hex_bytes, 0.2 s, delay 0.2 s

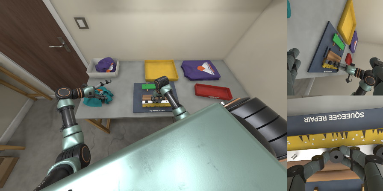R 113 695 386, 0 100 0, -100 0 0, 17, tips 0 -17 145, 12 16 147, -12 17 146. L -256 545 389, 70 50 51, 41 -86 30, 126, tips 0 75 145, 12 -74 147, -12 -74 147. Base. Camera 1554, 0 85 53, 100 0 0

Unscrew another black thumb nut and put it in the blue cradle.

7F37FA7F47FE80629BFCA800800800800800800800800800800800800800800800000800800800800800800800800800800800800
